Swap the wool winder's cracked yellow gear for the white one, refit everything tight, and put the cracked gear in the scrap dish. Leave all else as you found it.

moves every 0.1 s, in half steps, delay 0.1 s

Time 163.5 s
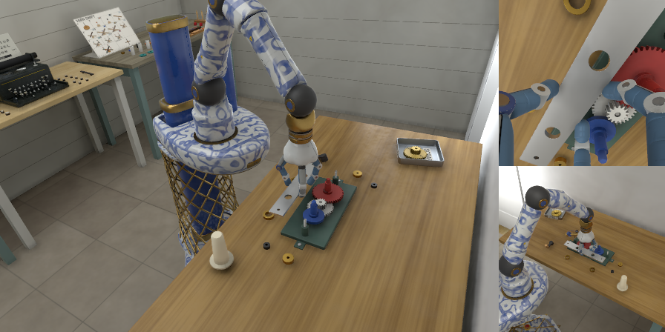C534 R527644441500600501585500448051t500465647i527517646m472517646e485532490

R565462460i499495499m501495499
R553488469
R533514479
R516526491497498499500
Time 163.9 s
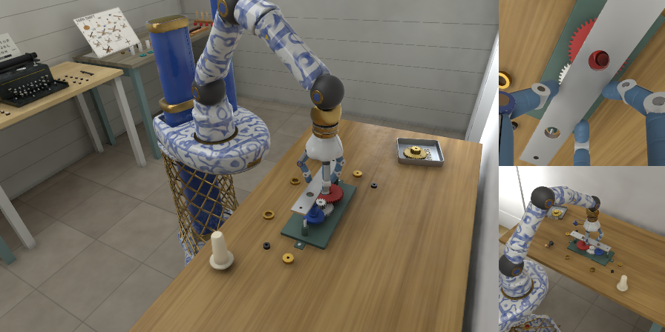C534 R539639433500600501585501448051t500465647i528516646m472516646e490536486

R506524498
R500512500
hold
R500500500
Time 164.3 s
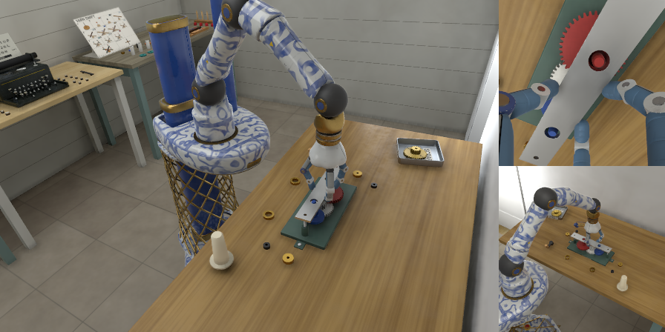C534 R540643432500600500586500449051t500464647i528516646m472516646e493539484

hold
hold
R499500498503500503500
R501504497506500505500
R501508497
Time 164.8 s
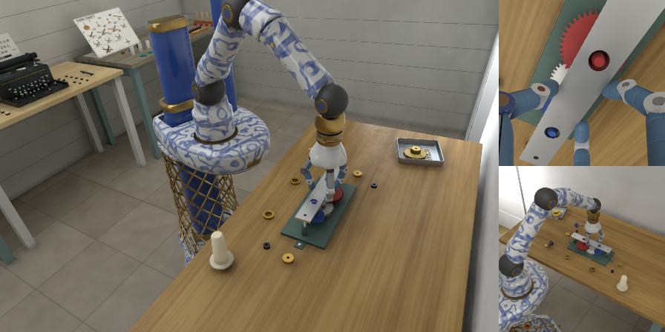C534 R540643432499600501586502449051t500464647i528516646m472516646e493539483

R500510500
hold
R500502500
hold
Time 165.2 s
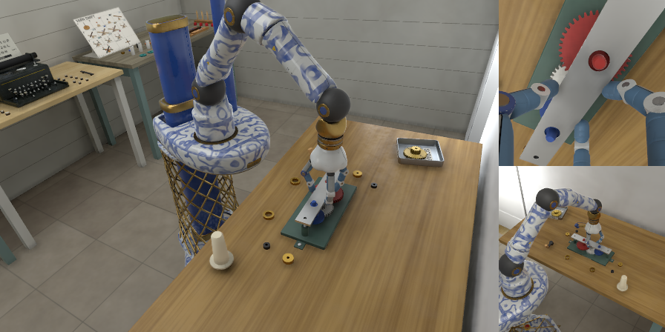C534 R540645432498600502586503449051t500464647i528516646m472516646e494541482

hold
R500508500
R500518500
R500524500i496497499m504498499
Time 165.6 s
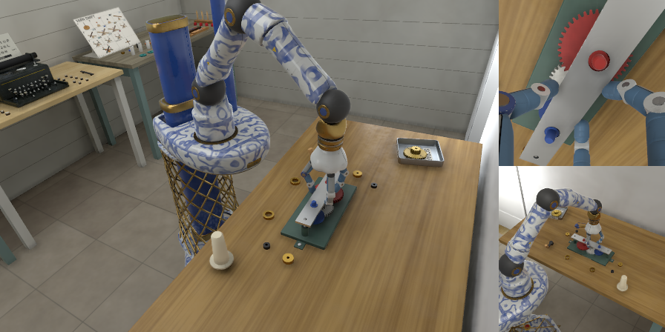C534 R540647432498600502586503449051t500464647i528516646m472516646e495541481

R500522500t500506498
R500516500t500504499i498498500m502499500
R500508500t500500499i504501500m497501500
R500504500t500497500i507502501m494502501
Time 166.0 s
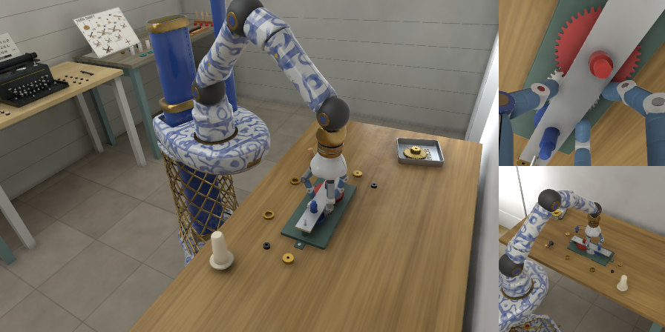C534 R540651432498600502586503449050t500464647i527517646m473517646e496543480

Rt500497500i507503501m493502501
Rm495502501
Ri502501500
R498496501
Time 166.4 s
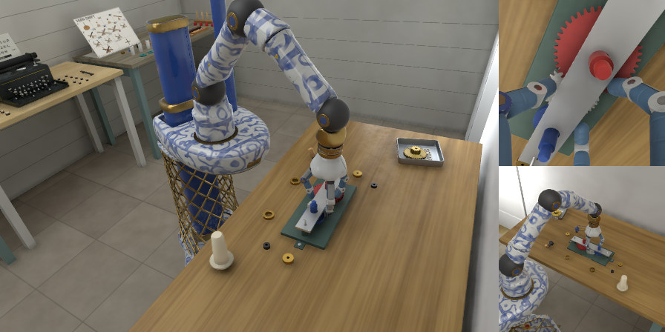C534 R541651432498600502586503449062t500461647i534520647m466519647e496543480

R500486500
R503470501500498500500
R510448505500490500500
R523432514500478500500t500503500i497498500m503499500
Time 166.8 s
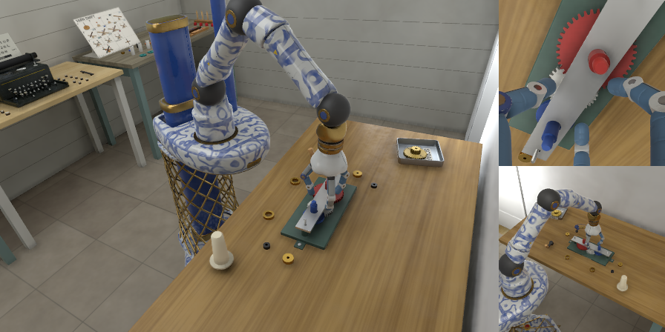C534 R541644432498600502587502451062t500461647i534520647m466520647e494541482

R549444529500454500500t500509500i493496500m507496500
R577470543499430498500t500512500i489494500m511494500
R590502551501418497500t500512500i489494500m511494500
R590524551501418497500t500502500i496497500m505497500
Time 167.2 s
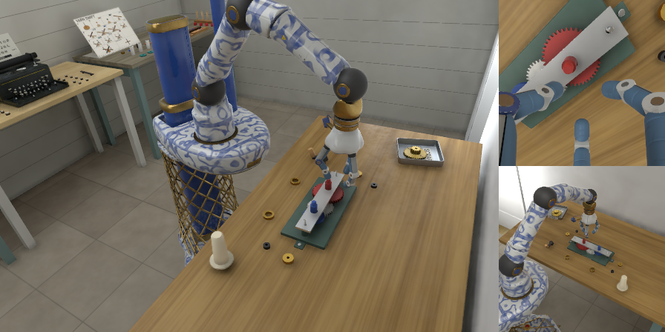C534 R553637440498600501599502488044t500471647i526515647m474515647e496540485

R587540550499420498500t500505499i494497498m505497498
R585550549499422496500t500503500i498499500m502499500
R578554547499428496500t500502499i498499499m502499499
R567552540499436498500t500504498i494497498m506496498
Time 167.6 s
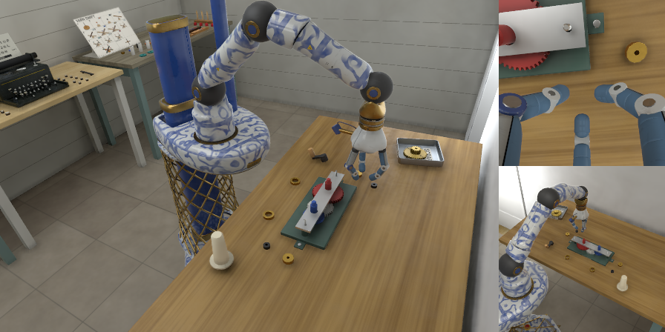C534 R572646451499600501589501545032t500477646i520512646m479512646e505547483

R549542529499454498500t500502500i498499500m502498500
R528530516499474498500t500502500i498499500m502499500
R511514507499488498500t500504500i496497499m504498499
R503502501t500499501i501500501m499501501
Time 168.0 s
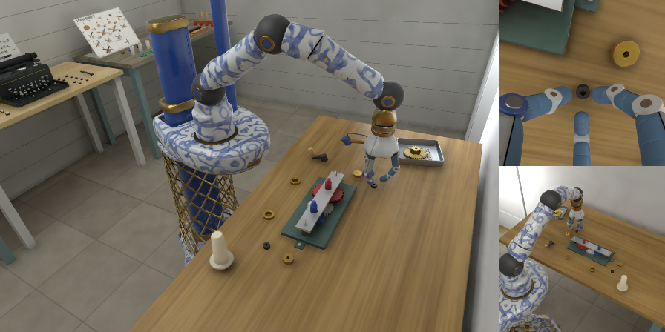C534 R581654456500600500571500570023t500480646i517510645m483510645e513556481

Rt500502499i497498499m503498499
Rt500498501i503502502m498501502
Ri502501501m498501501
hold
R500504500
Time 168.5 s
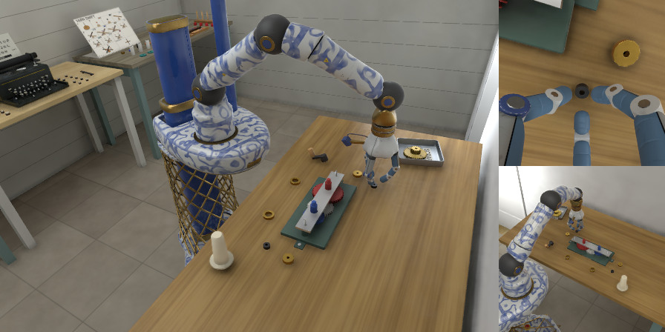C534 R581654456500600500572500570026t500479647i518510646m482510646e512555481

R500512500
R498520501
R498522501
R500518500t500501500i499500500m501500500
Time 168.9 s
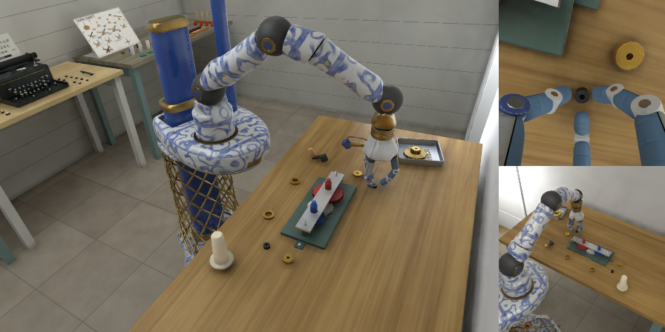C534 R581658456500600500572500570026t500479647i518510647m481511647e513557481

R500514500t500504498i495497498m505497498
R500508500t500502500i498499500m502499500
Rt500501500i499499500m501499500
Rt500502499i497498499m503498499
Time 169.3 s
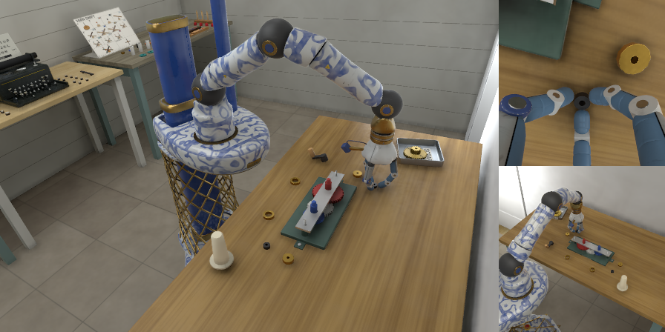C534 R581660456500600500572500570020t500481646i515509646m484509646e514558481

Rt500504499i496497498m504497498
R500500500
R500494500
R498490501i498499499m502499499
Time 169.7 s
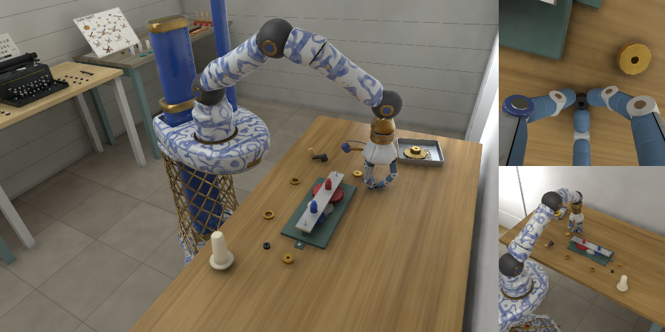C534 R581660456500600500572500570015t500484645i513507645m486508645e514558481

R490482501502498499500t500502499i497499499m503499499
R477474501502494499500
R457462503500488500500
R440452504500484500500
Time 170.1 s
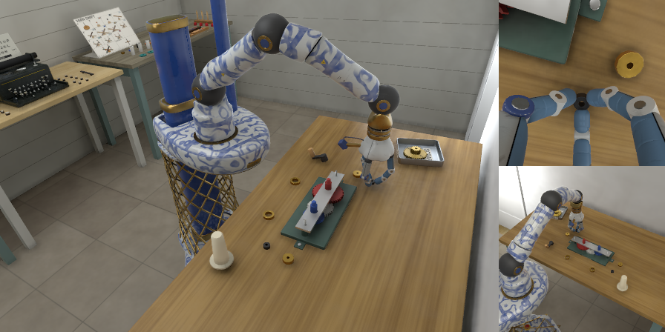C534 R577655456500600500569500572015t500484645i513507645m487508645e511555481

R428448506500482500500
R424450505501480502500
R427454507501480502500
R434462504501482502500
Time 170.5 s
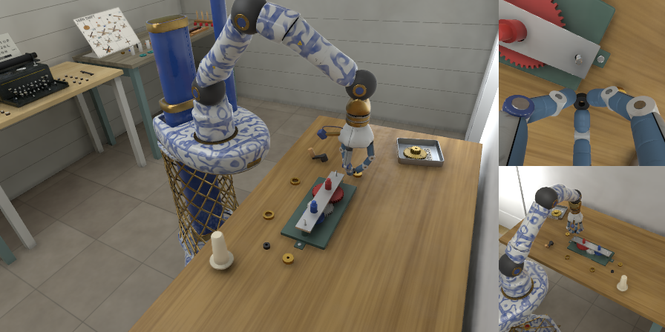C534 R562645457501600500559500581015t500484645i513507645m487508645e498542484

R451476503501486502500
R469488501503492501500
R486496502503496501500
hold
